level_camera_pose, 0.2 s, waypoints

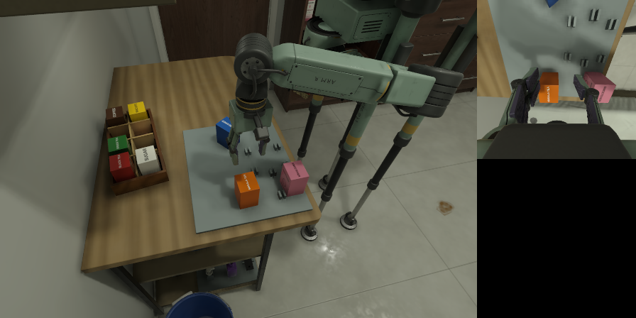R 27 481 446, -1 100 0, 96 1 28, 63. Base. Camera 1410, 0 75 66, 100 -1 0
R507620362499600500596501528063 B500500500

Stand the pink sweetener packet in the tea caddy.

R519620359500600500596500526063
